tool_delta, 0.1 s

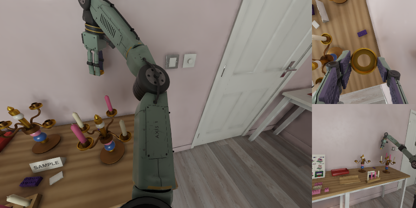R -278 161 502, -24 97 1, 5 0 100, 50. Base. Camera 562, 0 59 80, 100 0 0

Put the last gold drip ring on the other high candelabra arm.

R500500500500500500491 B494518500
